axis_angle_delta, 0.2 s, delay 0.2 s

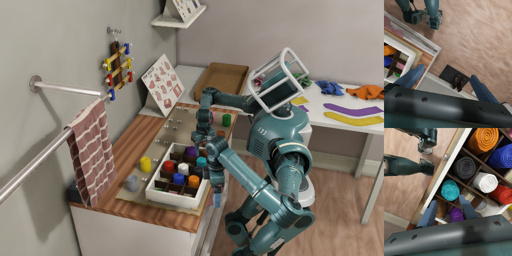R 348 -142 131, 0 0 -100, 91 41 0, 52. L 351 328 291, -1 -1 -100, 0 100 -1, 110. Base. Camera 509 1312 1210, -6 -84 -54, -100 7 0

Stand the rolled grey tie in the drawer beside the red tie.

right position: 0.0 0.0 0.0
left position: 0.0 0.0 0.0
base: 2.5 6.3 -1.2
